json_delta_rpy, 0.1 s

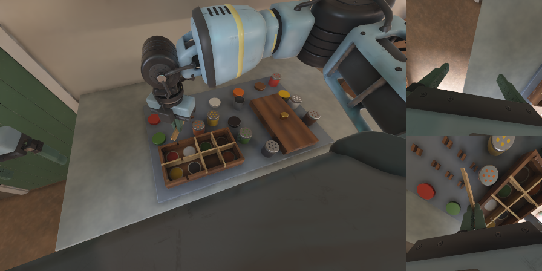R 473 -32 98, 0 -1 -100, -61 -79 0, 4. L 455 337 120, -1 0 -100, 0 -100 0, 110. Base. Head -19 58. Camera 201 -22 466, 50 -17 -85, -32 -95 0

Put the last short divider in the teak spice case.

{"right": {"position": {"x": -20.2, "y": 2.8, "z": -0.3}, "rotation": {"roll": -0.2, "pitch": -0.1, "yaw": 6.2}, "grip": 0.00}}
